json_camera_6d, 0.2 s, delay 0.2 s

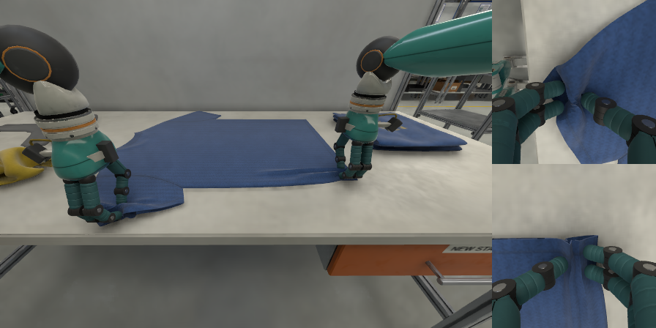R 244 14 438, 2 85 53, 1 53 -85, 15, tips 0 -15 142, 12 17 144, -12 18 144. L -246 80 332, 0 85 53, 0 -53 85, 17, tips 0 16 143, 12 -18 144, -12 -18 144. Base. Head 0 32. Camera 1060, 0 -85 -53
{"right": {"position": [0.244, 0.014, 0.438], "rotation": [1.000, -0.023, 0.002, 0.014, 0.530, -0.848], "gripper": 0.015, "thumb": [0.000, -0.015, 0.142], "index": [0.012, 0.017, 0.144], "middle": [-0.012, 0.018, 0.144]}, "left": {"position": [-0.246, 0.080, 0.332], "rotation": [-1.000, 0.001, 0.005, 0.003, -0.533, 0.846], "gripper": 0.017, "thumb": [0.000, 0.016, 0.143], "index": [0.012, -0.018, 0.144], "middle": [-0.012, -0.018, 0.144]}, "base": [0.000, 0.000, 0.000], "head": [-0.001, 0.560]}

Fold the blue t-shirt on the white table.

{"right": {"position": [0.243, 0.018, 0.440], "rotation": [1.000, -0.023, 0.002, 0.014, 0.530, -0.848], "gripper": 0.023, "thumb": [0.000, -0.021, 0.145], "index": [0.012, 0.020, 0.147], "middle": [-0.012, 0.021, 0.147]}, "left": {"position": [-0.246, 0.083, 0.334], "rotation": [-1.000, 0.000, 0.005, 0.004, -0.533, 0.846], "gripper": 0.024, "thumb": [0.000, 0.022, 0.146], "index": [0.012, -0.020, 0.147], "middle": [-0.012, -0.021, 0.147]}, "base": [0.000, 0.000, 0.000], "head": [-0.001, 0.560]}
